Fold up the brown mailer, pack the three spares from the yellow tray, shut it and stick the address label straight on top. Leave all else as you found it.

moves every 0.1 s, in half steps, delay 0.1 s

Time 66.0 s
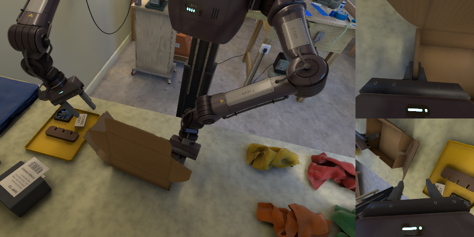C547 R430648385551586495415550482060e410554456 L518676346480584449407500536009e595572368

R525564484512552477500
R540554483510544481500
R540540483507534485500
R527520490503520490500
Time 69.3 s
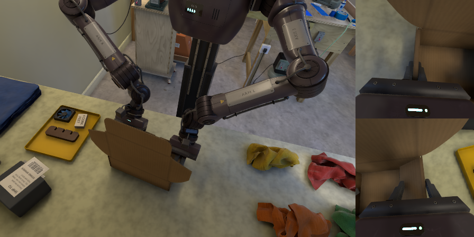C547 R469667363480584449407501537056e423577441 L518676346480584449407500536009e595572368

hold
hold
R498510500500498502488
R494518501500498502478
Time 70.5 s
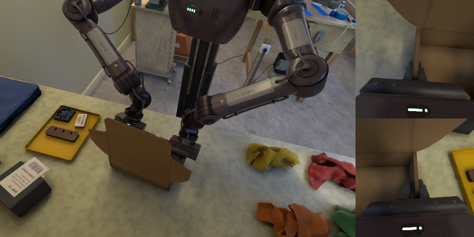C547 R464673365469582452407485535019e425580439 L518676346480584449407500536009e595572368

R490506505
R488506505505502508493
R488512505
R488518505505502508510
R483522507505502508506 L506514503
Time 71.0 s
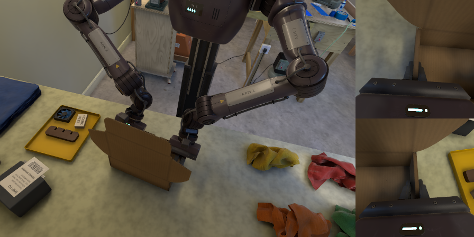C547 R464673365468582453408483534019e426580438 L518676346480584449407499536009e595572368

R479526506
R477536508507502511500
R488526503
R489522507
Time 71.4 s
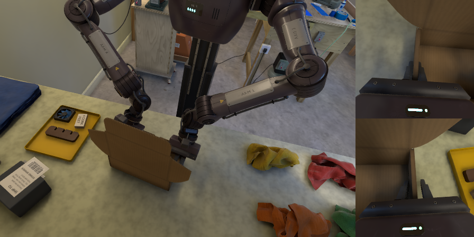C547 R461676366465582454408480534030e427581437 L518676346480584449406499535009e595572368

R487520507
hold
hold
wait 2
R494498503502502504506 L500510500500500500524
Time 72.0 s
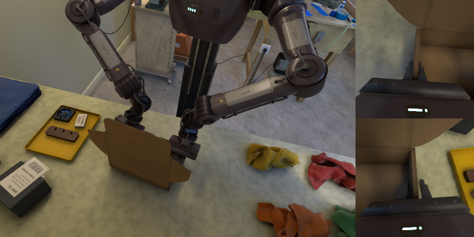C547 R462676365466582455408480534027e427581437 L518676346480584449406499535009e594572368

R502476504500502502500 L494506497
R511452513496500496500e483486513 L496502496
R521440534493500487500 L502492502
R524424550492500481500 L508470519e506486497
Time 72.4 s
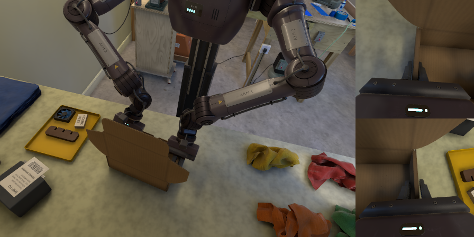C547 R462672367467583455408482534030e425580439 L516676345480584450406499535021e594572368

R521416562494494479529 L513444535e516476495
R487432559503474486500 L518424550e530478499
R453458550514452497500 L524412550500504500512e540474502
R433480534520442506500 L538416525500524500500e570444506
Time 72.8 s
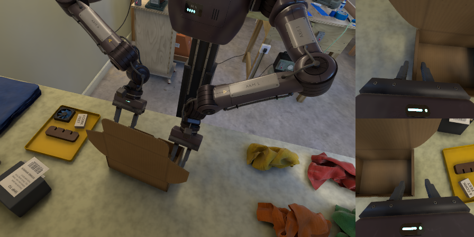C547 R464656378482585450404495526061e414571453 L519665352480584449406499535033e599568367

R424496521519442508500 L551430496500544500500
R421506509519442510500 L557448473500556500500
R424508501521440512500 L556464459500562502500
R420510495521440514500 L552470452498564504500
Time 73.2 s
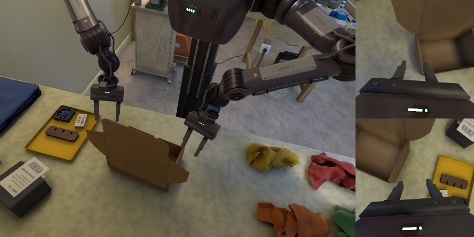C547 R448654384498591459402489481062e408560469 L529650352467584457420500560045e620554371

R418512493519440512500 L547470450498564504500
R418514493519440512500 L534466451498564502500e530472523
R418512493521442512500 L520464454500564500500e500470500
R418512493521442512500 L498460454500564500500e474472478
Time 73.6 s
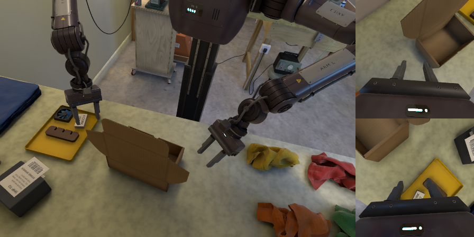C547 R430657383505596474422487438062e408557466 L538643341449583477458499591045e635547381

R418512491519440514500 L482458452500564500500e449474461
R418516491519440514500 L472456453500564502500e426470451
R422520495519444512500 L468456457500560502500
R442530495513458509500 L469458463498552502500
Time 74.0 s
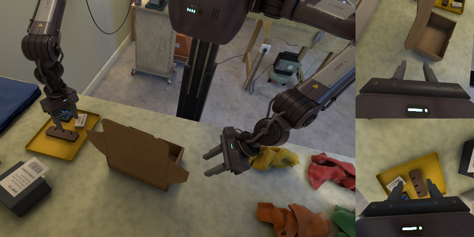C547 R412660381504600492458494409062e411556453 L536634330443582504505499600045e626541374

R468542499507476507500 L478468474498540500500
R488528503504490504500 L489482489500522500500
L498492500
R504498504
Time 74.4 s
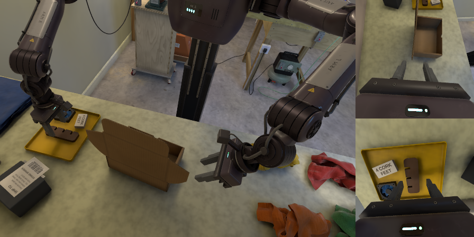C547 R403667380500600500479500402062e415559444 L530627323446582520535500594045e612537368

hold
hold
hold
L502502502
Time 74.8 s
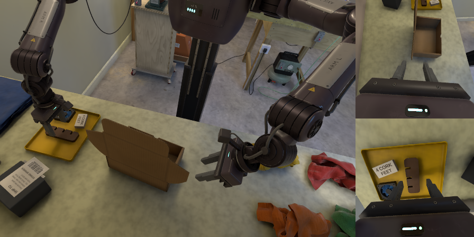C547 R403667380500600500479500402062e415559444 L530627323446582520535500594045e612537368

hold
hold
hold
hold
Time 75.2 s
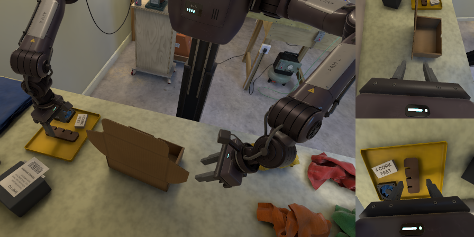C547 R403667380500600500479500402062e415559444 L530627323446582520535500594045e612537368

hold
R505534507500502500500
R507566511500504500500
R505560510
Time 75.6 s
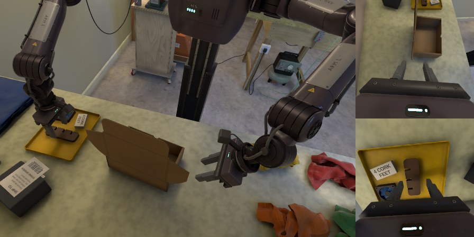C547 R403673381500600500478500402062e416561443 L530627323446582520535500594045e612537368

R504536504
R502516502
hold
hold
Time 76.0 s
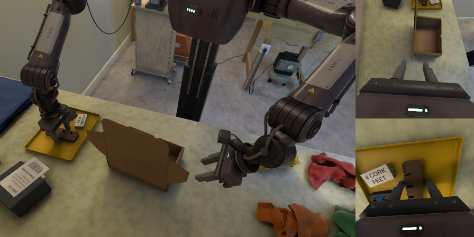C547 R404680381500600500477500403062e418566441 L530627323446582520535500594045e612537368

R502498504500500500460
R502498504500500500460
R502498502500500500460
hold
R502496502500500500460
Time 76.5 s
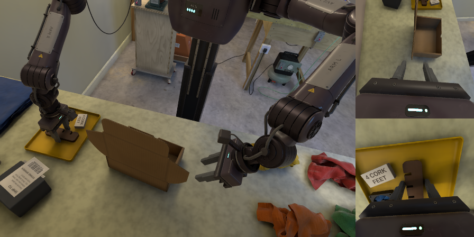C547 R404680381500600500477500403047e418566441 L530627323446582520535500594045e612537368

R502498502500500500490
R502498502500500500490
R502498502500500500490
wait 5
R502496504
R504496504
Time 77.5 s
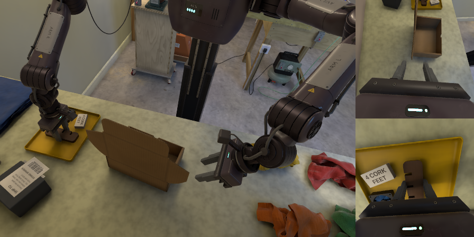C547 R404680381500600500477500403043e418566441 L530627323446582520535500594045e612537368

hold
hold
hold
R504466502e494478501
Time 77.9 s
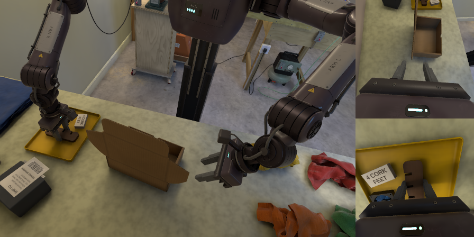C547 R404680381500600500477500403043e418566441 L530627323446582520535500594045e612537368

R510434503e483460511
R542422506500502500500e482456521
R580430509500504500500
R604444507500504500500
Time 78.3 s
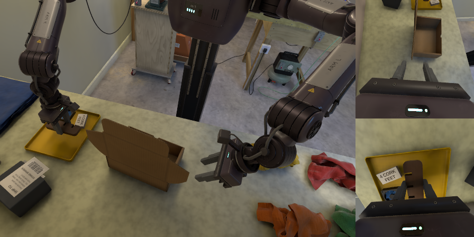C547 R410667382500600500476500403043e414559445 L530627323446582520535500594045e612537368

R616456506500504500500
R620460505500504500500
R620464503502506500500
R619474490502506498500e527498448
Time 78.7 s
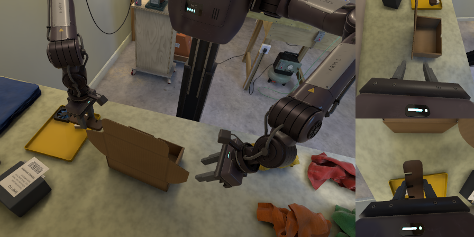C547 R435657382499600499473499404043e413555447 L530627323446582520535500594045e612537368

R618486478500504498500e538500433
R617492468500504500500
R618496462500506500500
R616498458
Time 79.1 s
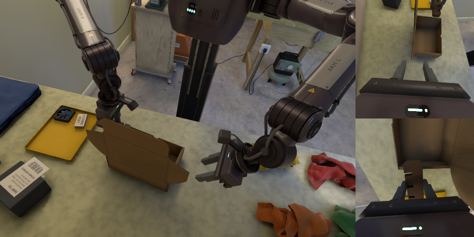C547 R461654376500600500469500405043e420556434 L530627323446582520535500594045e612537368

R616500460500504500500
R616498460498506500500
R612502462498506500500
R597526466e593522448
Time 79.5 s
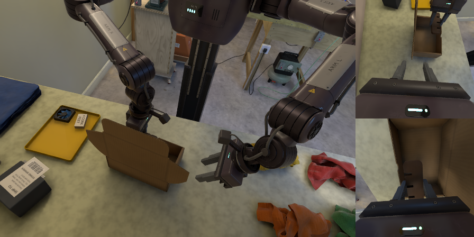C547 R487655366500600500465500406043e437560418 L531628323446582520535500594045e612537368

R577556473500502498500e588530462
R541588486
R510604499498502500500
R496582504
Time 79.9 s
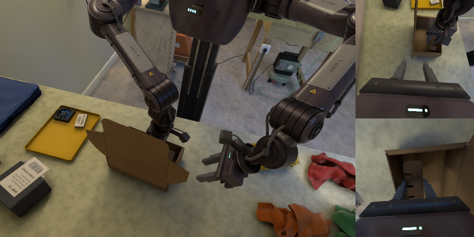C547 R501670360500600501464501407043e454567410 L531628323446582520535500594045e612537368

R494548503
R496520504 L500498504
hold
hold
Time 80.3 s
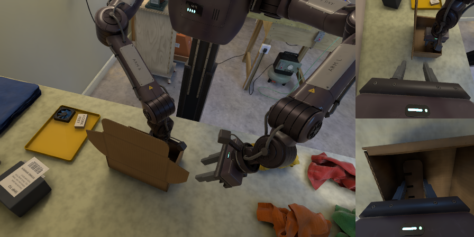C547 R500679360500600500463500407043e458574410 L531627323446582520535500594045e612537368

hold
hold
hold
R496498504
R496498504
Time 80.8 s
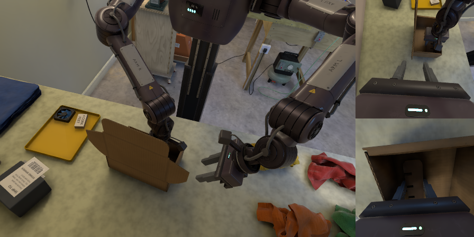C547 R500679360500600500463500407043e458574410 L531628323446582520535500594045e612537368

hold
hold
R498498502500500500510
hold
hold
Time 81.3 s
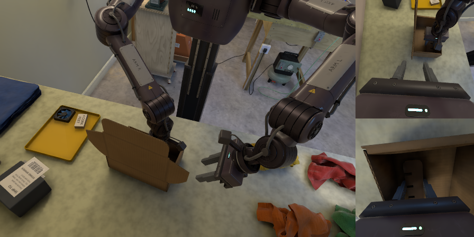C547 R500679360500600500463500407043e458574410 L531628323446582520535500594045e612537368

hold
hold
hold
R500482504
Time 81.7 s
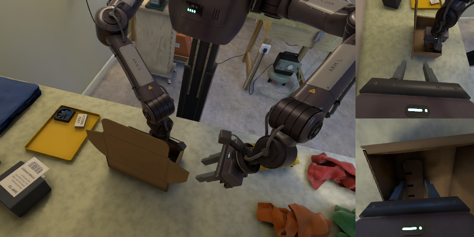C547 R500679360500600500463500407053e458574410 L531628323446582520535500594045e612537368

R500454504
R496422504
R489400507500502500500e466448497
R467406515498512498503e447452509
